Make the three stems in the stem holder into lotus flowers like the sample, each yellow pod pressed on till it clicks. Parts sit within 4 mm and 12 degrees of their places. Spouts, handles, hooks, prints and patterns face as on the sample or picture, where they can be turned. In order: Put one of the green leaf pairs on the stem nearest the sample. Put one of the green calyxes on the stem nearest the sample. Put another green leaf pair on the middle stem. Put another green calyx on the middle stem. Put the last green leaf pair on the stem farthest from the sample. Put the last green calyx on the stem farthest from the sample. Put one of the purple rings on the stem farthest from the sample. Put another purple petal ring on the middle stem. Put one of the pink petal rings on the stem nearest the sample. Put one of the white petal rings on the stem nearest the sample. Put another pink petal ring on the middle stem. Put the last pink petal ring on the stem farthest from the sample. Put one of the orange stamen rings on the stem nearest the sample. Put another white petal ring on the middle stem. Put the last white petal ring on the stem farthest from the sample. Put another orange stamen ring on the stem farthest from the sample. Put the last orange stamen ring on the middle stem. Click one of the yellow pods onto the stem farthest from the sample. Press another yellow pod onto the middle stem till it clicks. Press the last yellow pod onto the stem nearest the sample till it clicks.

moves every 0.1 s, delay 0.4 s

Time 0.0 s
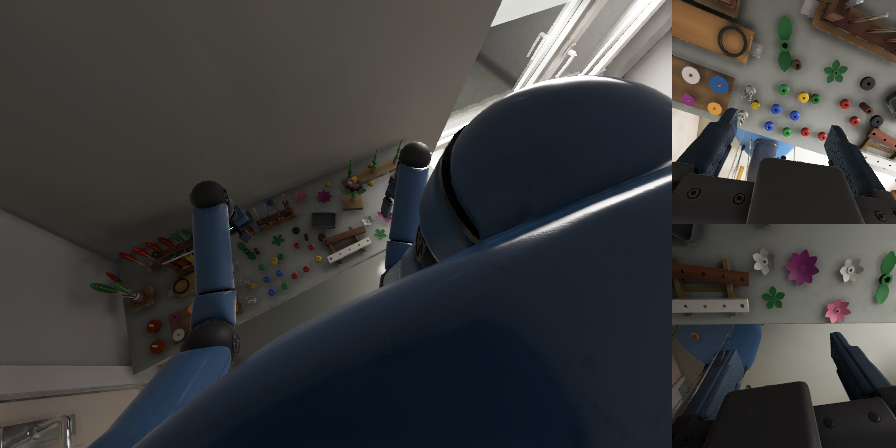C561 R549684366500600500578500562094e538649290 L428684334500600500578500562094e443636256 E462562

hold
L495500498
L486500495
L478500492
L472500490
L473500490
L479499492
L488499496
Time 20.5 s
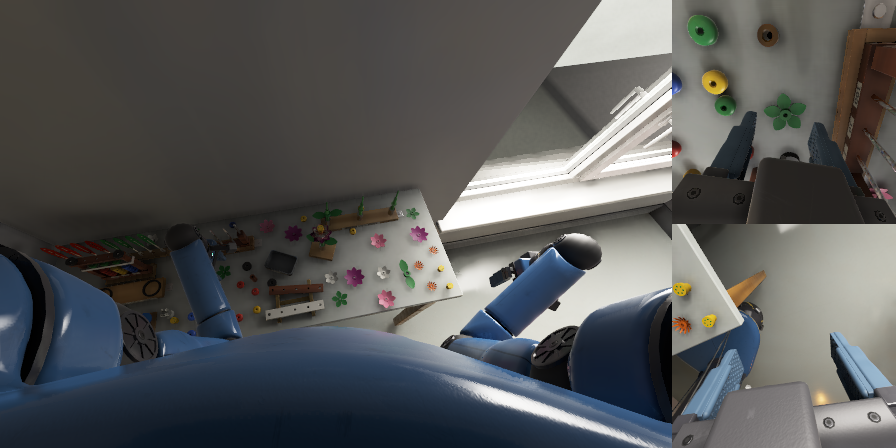C561 R624684303500600500600500496094e567649253 L406707318500600500500500600057e447650250 E503562

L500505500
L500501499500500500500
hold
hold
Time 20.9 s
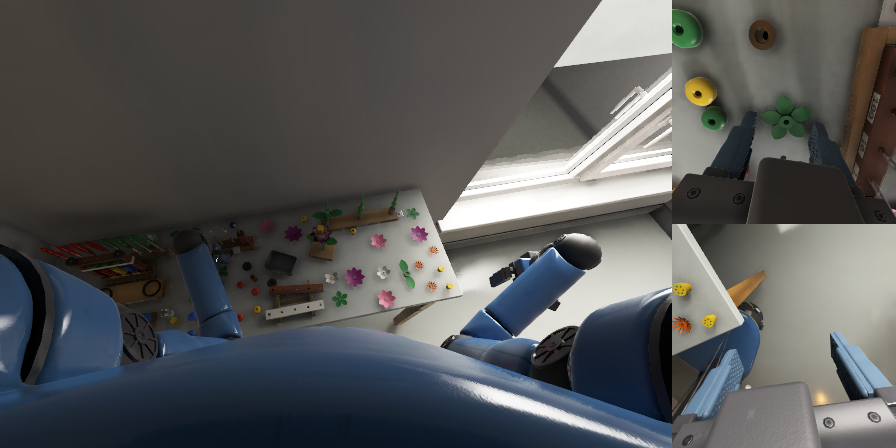C561 R624684303500600500600500496094e567649253 L406715318500600500501500600057e447650250 E503562

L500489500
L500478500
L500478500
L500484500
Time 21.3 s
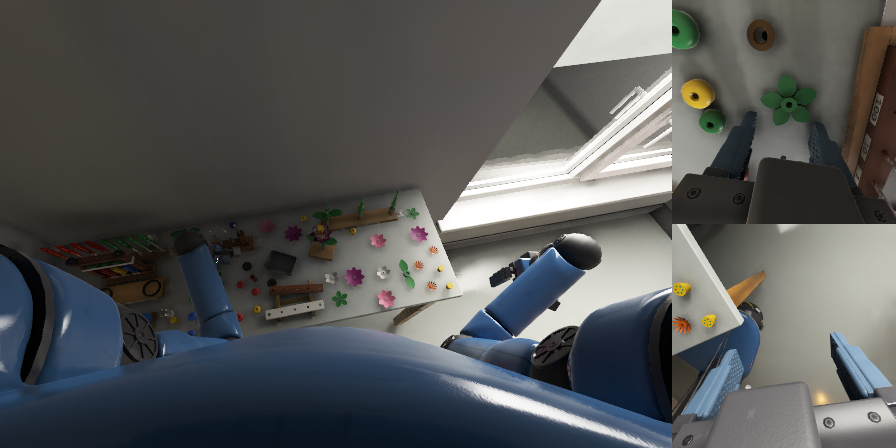C561 R624684303500600500600500496094e567649253 L406715318500600500501500600057e447650250 E503562

L500491500
hold
hold
hold
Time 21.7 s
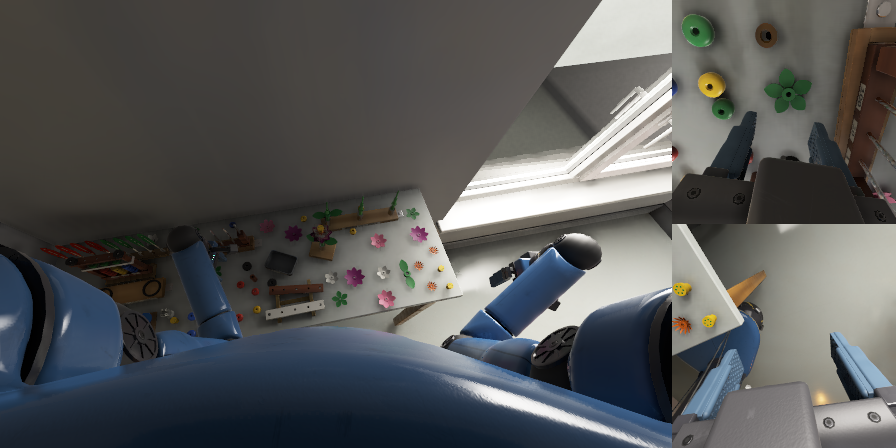C561 R624684303500600500600500496094e567649253 L406708318500600500501500600057e447650249 E503562

L497500500500507500500
L495500500500514500500
L494500501500516500500
L493500501500516500500
L493500500500516500500
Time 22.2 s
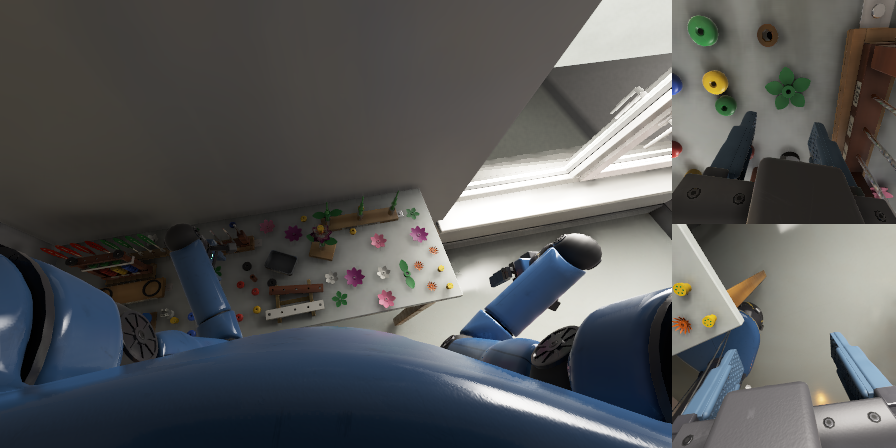C561 R624684303500600500600500496094e567649253 L406706318500600500503500600057e447650250 E503562

L494500500500516500500
L494499500500516500500
L494499500500516501500
L494500501500515501500
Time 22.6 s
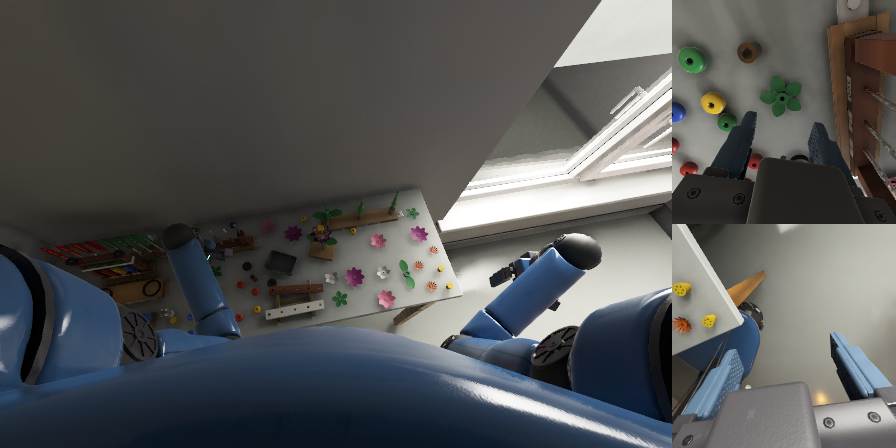C561 R624684303500600500600500496094e567649253 L403706318500600500527500596057e446650251 E503562

L494500501500514500500
L496499500500509500500
hold
hold
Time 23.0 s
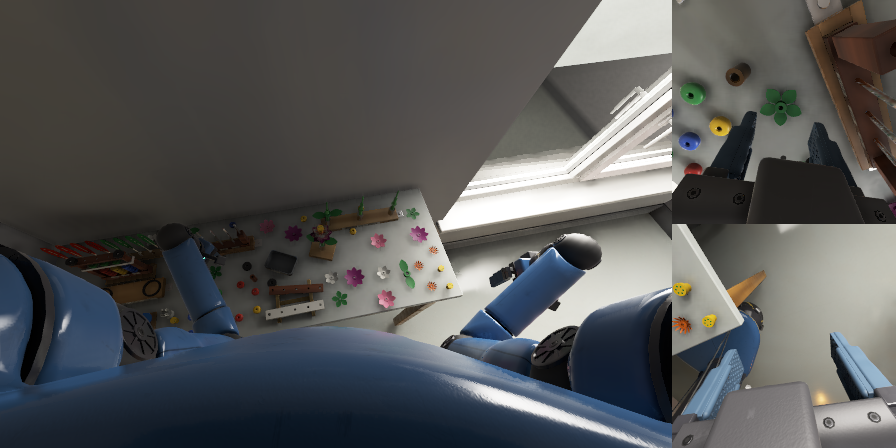C561 R624684303500600500600500496094e567649253 L400706318500600500550500587057e445650252 E503562

hold
L500514500
L500527500
L500523500
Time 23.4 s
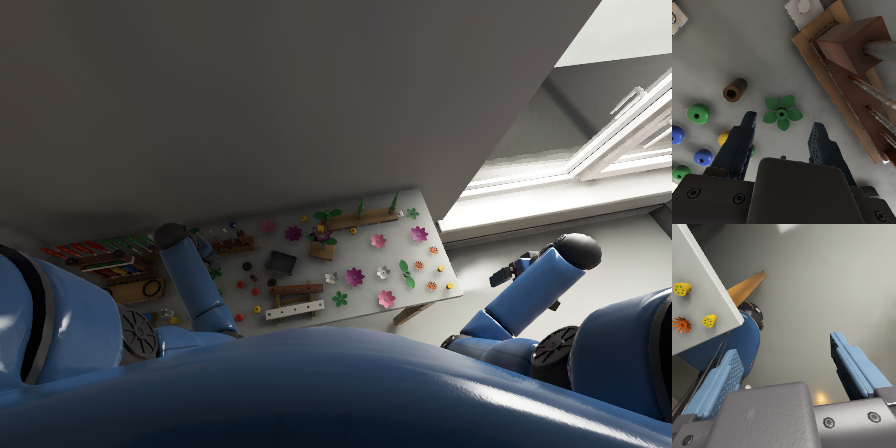C561 R624684303500600500600500496094e567649253 L399706318500600500559500581057e445650253 E503562

L500512500
L500504500
L500501500
hold
